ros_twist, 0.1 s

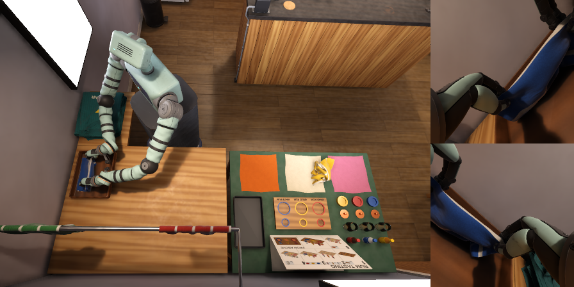R 548 14 71, 35 -14 -93, 73 -58 36, 1, tips 14 34 103, 17 48 105, 3 48 104. L 648 143 69, 35 -14 -93, -73 58 -36, 1, tips 14 -36 102, 19 -49 105, 3 -50 104. Base. Camera 283 811 1495, -27 -26 -93, -77 63 4

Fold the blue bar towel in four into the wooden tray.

right_twist: {linear: {x: -0.040, y: 0.031, z: -0.050}, angular: {x: 0.00, y: 0.00, z: 0.00}}
right_gripper: {position: 0.000}
right_thumb: {thumb_x: 0.000, thumb_y: 0.000, thumb_z: 0.000}
right_index: {index_x: 0.000, index_y: 0.000, index_z: 0.000}
right_middle: {middle_x: 0.000, middle_y: 0.000, middle_z: 0.000}
left_twist: {linear: {x: -0.041, y: 0.024, z: -0.045}, angular: {x: 0.04, y: 0.04, z: 0.00}}
left_gripper: {position: 0.000}
left_thumb: {thumb_x: 0.000, thumb_y: 0.000, thumb_z: 0.000}
left_index: {index_x: 0.000, index_y: 0.000, index_z: 0.000}
left_middle: {middle_x: 0.000, middle_y: 0.000, middle_z: 0.000}
cmd_vel: {linear: {x: 0.000, y: 0.000}, angular: {z: 0.00}}
